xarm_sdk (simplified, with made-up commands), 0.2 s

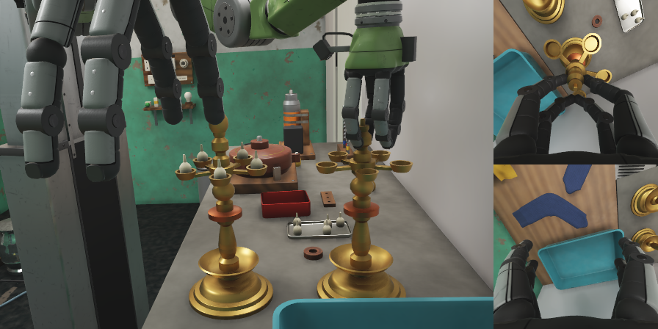R 386 -513 342, 0 0 -100, 0 100 0, 126, tips 18 -74 147, 18 74 147, -18 74 147, -18 -74 147. L 517 -131 251, 0 0 -100, 29 96 0, 19, tips 18 17 146, 18 -19 146, -18 -6 146, -18 4 146. Base. Camera 540 -766 391, -31 91 -27, 95 31 -6
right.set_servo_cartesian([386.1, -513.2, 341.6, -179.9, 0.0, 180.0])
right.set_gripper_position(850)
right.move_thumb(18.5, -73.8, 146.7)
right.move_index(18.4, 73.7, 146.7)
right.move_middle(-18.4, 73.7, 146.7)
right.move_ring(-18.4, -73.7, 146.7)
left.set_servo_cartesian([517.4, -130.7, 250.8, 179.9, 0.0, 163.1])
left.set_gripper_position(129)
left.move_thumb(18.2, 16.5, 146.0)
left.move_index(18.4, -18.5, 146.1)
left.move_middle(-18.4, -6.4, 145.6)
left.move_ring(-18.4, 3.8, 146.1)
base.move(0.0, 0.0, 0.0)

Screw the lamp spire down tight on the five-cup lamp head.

right.set_servo_cartesian([385.5, -513.0, 341.9, -179.9, 0.0, 180.0])
left.set_servo_cartesian([513.3, -136.8, 251.9, 180.0, 0.1, 141.1])
left.set_gripper_position(29)
left.move_thumb(18.3, 2.3, 140.3)
left.move_index(18.4, 3.8, 136.6)
left.move_middle(-18.4, 14.4, 134.1)
left.move_ring(-18.4, -18.3, 133.3)
